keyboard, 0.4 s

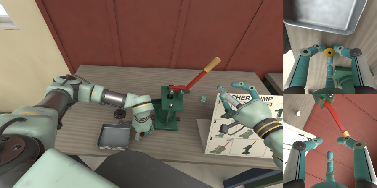R 301 359 337, -23 12 97, -3 -99 11, 46, tips 0 -31 147, 27 15 146, -27 16 146. L 0 659 321, 0 100 0, -59 0 81, 24, tips 0 20 146, 18 -11 146, -17 -10 146. Base. Head 26 48. Camera 674, 0 74 67, 100 0 0

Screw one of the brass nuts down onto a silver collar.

L> d2 r39 w2 x16 thumb 0 -1 -1 index -2 1 -1 middle 1 0 -1
